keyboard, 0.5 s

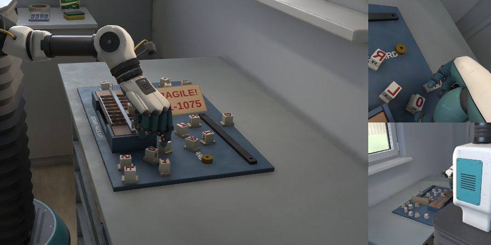R -45 476 977, 0 100 0, 80 0 -60, 28, tips 15 17 124, 15 77 126, 6 44 74, -10 40 66, -22 39 59. Base. Camera 548, 2 41 91, 100 -5 0

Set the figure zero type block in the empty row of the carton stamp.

> a1 f19 w1 x8 thumb 0 5 0 index 0 -5 0
